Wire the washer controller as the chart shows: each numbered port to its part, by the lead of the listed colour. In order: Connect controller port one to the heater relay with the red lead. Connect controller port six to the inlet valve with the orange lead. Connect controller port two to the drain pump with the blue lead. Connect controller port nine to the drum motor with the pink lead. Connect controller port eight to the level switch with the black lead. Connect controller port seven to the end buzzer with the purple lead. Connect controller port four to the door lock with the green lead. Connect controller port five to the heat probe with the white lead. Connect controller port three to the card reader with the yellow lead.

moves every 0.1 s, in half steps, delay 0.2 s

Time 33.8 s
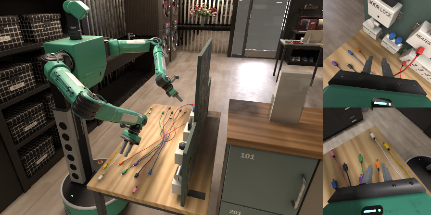C526 R444694491458577451424500565028e418601458 L534668611562577518529500404028e487581682

L515534543500464500500
L515534544500462500500e503526481
L513534543500462500500e502524483
L513532543500464500500e501526485
L511534542500464500500e502532480
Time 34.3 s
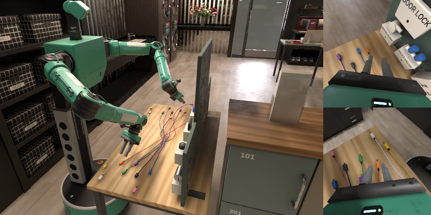C526 R444694491458577451424500565028e418601458 L539677622551577539560500420028e487588679

L514540542501464498500e501536478
L512554541501464498500e499540477
L511558538500468500500
L509554530500474500500
L504538518498484499500
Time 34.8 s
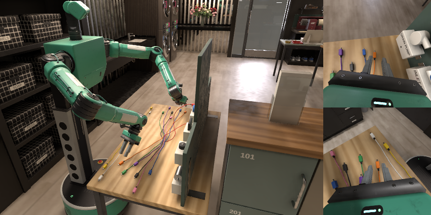C526 R444694491458577451424500565028e417601458 L543691633536577553583500444028e487597674

L499518506
hold
hold
hold
R494514494 L503512506
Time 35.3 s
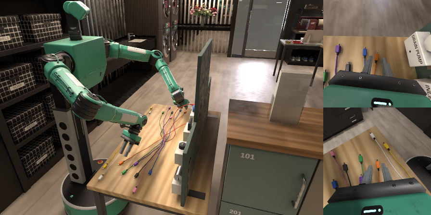C526 R444694491458577451424500565028e417601458 L543696635532577555587500450028e486601673

R490530490 L507528513
R486540488500502500500 L507538517502500501500
R488540489 L507538515e497522480
R490534490 L505532512
R492526493 L503522506
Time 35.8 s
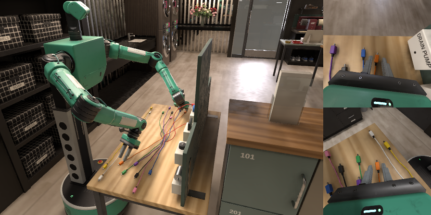C526 R442702489457576452425500566028e416605458 L545704639532577556587501450028e486606671

L500512504
R497502501
hold
hold
R497498501500500500472 L499498502501500498472
hold
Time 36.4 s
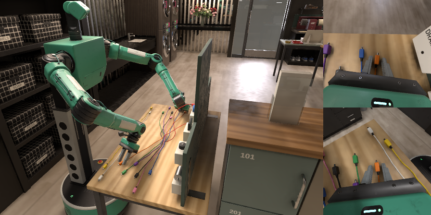C526 R441705488458577452425500566028e416607459 L546707639532577556587500450028e485608669

L497498501500500500500
hold
hold
hold
R505472503500494500500 L496480498500502500500
R512444507500488500500 L496460495500504500500
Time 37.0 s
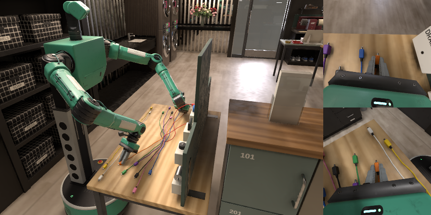C526 R441705488457576452425500566013e416607459 L546707639532576556587500450013e485608669

R524424515501482498500 L496440495500508500500
R531420522500474500500 L495432493500512500500e507454520
R540436527500468500500 L492436486500518500500e505456521
R544462528499464502500 L491450479500524500500e502470517
R545482529500462500500 L492466477500526500500e500476516
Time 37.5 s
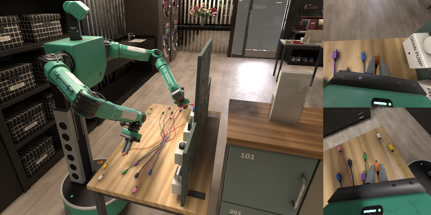C526 R448688492468577445413500550013e420596459 L545693637538576552581500442013e486598676

R545490529500462500500 L492474477500528500500
R547492530500464500500 L489480478500528500500
R546492532499464497500 L490484476500528500500
R546492532501462498500 L488488475500528500500
R545492531500462500500 L488488475500526500500
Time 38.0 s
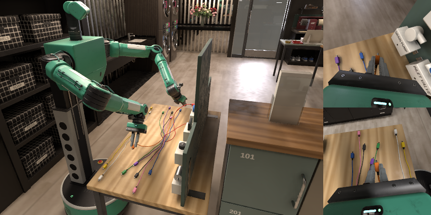C526 R461685500489576437402500517013e429593467 L543686631550576541564500423013e486592681

R546492532500462500500 L488488475500526500500
R545492534501462498500e527480530 L490490476500528500500e500484504
R546492532501464498500e523482529 L490492476500528500500
R545492534501464498500 L488490475500528500500
R544494533500462500500 L486490476500528500500
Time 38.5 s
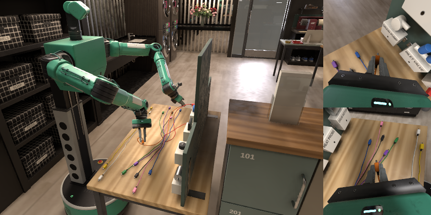C526 R474683509512576437402500482013e435589475 L541684625558577527542500409013e486589683

R545492534500462500500 L487490474500528500500
R545492534501464498500 L487492474500528500500
R544492536503464499500 L488492475500528500500
R544492536502462501500 L489492474500528500500
R544492536500462500500 L491492475500526500500
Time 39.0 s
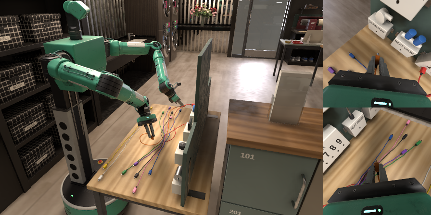C526 R487682519532577444413500450013e439585480 L538682618563577511517500401013e484587687

R544492536501462498500 L489494474500528500500e502490496
R543492535501462498500 L492496473500528500500
R544492536501462498500 L496498470500528500500
R547494535500464500500 L499502472500526500500
R553500533500464500500 L506510472500528500500e501514494
